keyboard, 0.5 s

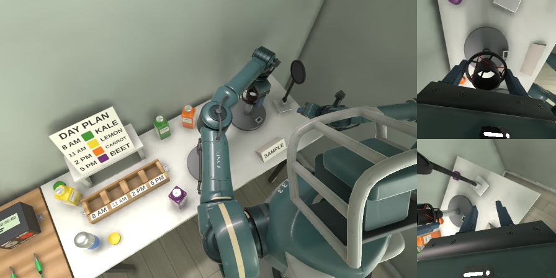R 393 902 549, -14 82 56, 91 33 -24, 41. L 194 896 622, 0 100 0, 42 0 -91, 82. Base. Camera 1040, 2 90 43, 100 -2 0

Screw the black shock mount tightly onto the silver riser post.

L> a1 r1 s2 i1 e58 l1 x3
